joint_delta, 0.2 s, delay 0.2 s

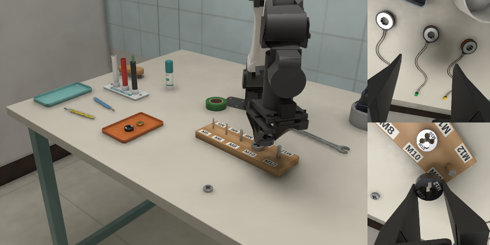R joints 29 20 91 69 89 -17, 348 -155 79, 1 2 -100, -72 70 0, 37. L joints 2 25 75 80 91 1, 397 294 115, -1 3 -100, 2 100 3, 75. Camera 1066 113 491, -75 -49 -45, -54 84 -2

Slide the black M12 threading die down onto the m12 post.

R558481545475500557496
